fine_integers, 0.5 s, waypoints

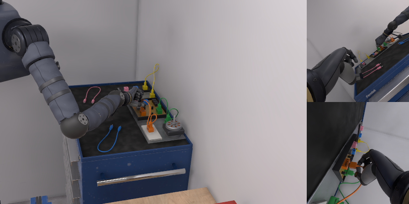R 562 -313 66, 80 -38 -46, 46 89 6, 0, tips 17 41 105, 19 50 107, 7 45 63, -10 43 56, -22 42 51. L 365 115 123, 50 -55 -67, -44 50 -74, 8, tips 17 -30 106, 18 -64 108, 6 -43 74, -10 -40 66, -21 -39 60. Base. Camera -522 -1375 841, 65 61 -45, 70 -71 6
56158,-31264,6602,5160,19872,-2378,0,1683,4150,10459,1949,4992,10671,664,4469,6260,-994,4280,5610,-2196,4215,5111,36514,11548,12282,-9387,24526,-10916,848,1727,-3017,10644,1756,-6418,10779,612,-4310,7396,-981,-4022,6597,-2133,-3884,5958,0,0,0

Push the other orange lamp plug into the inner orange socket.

56585,-31637,6105,5155,19942,-2492,0,1876,5201,9895,2156,3772,9884,661,4425,6324,-1004,4297,5592,-2163,4222,5121,36695,11428,12252,-9400,24548,-10892,887,1706,-3021,10655,1741,-6371,10758,608,-4328,7426,-986,-4017,6602,-2109,-3887,5963,-6,0,-4
